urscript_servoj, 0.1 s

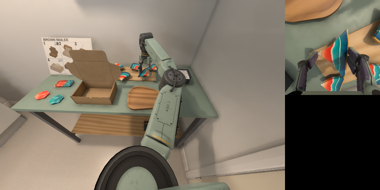R joints 35 96 -79 50 -93 102 -129, 889 -115 73, 0 0 -100, 58 81 0, 79. Torso joints 585. Base. Camera 235 -10 514, 68 -9 -73, -12 -99 0
servoj([0.6047, 1.6717, -1.3808, 0.8687, -1.6177, 1.7800, -2.2550])
rq_move(86)
set_torso([0.585])
set_base([0.000, 0.000, 0.0000])

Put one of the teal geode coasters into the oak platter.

servoj([0.6449, 1.6728, -1.3579, 0.9493, -1.6130, 1.8032, -2.0209])
rq_move(107)
